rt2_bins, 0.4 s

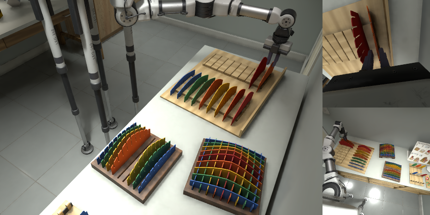R 892 272 946, 1 0 -100, 99 -11 0, 18. Base. Camera 965 -888 1631, -37 62 -69, 85 52 1

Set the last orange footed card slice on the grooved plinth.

0 128 128 127 128 128 128 255 128 128 128
